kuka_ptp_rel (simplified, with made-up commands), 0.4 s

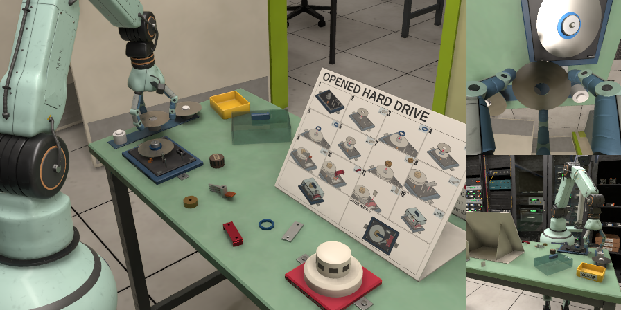R joints -15 21 103 -3 46 -107, 448 126 69, 0 1 -100, -57 82 0, 86, tips 0 -54 147, 43 24 147, -43 25 147. Torso joints 227. Base. Camera -558 -813 748, 71 48 -51, 53 -85 -6

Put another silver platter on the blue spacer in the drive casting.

PTP_REL {A1 5.17, A2 -8.03, A3 14.83, A4 1.02, A5 -7.29, A6 -11.33}
GRIP(71.2)
